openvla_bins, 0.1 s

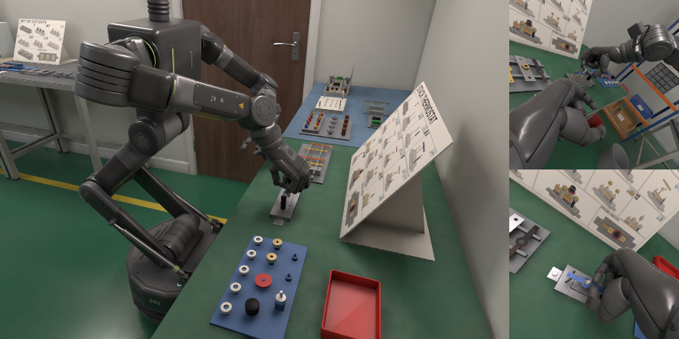R 86 54 814, -10 81 58, 93 28 -24, 0, tips 17 35 106, 19 55 107, 6 44 68, -10 41 61, -21 40 55. L -12 -58 947, -67 53 -52, -73 -35 59, 19, tips 15 -23 125, 15 -71 125, 6 -44 74, -10 -40 66, -21 -39 60. Base. Camera 491, 1 -87 -50

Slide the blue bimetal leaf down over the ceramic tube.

128 130 129 122 129 127 1 128 128 128 128 128 128 128 128 128 128 128 128 128 128 128 128 128 128 128 128 128 52 128 128 128 128 128 128 128 128 128 128 128 128 128 128 128 128 128 128
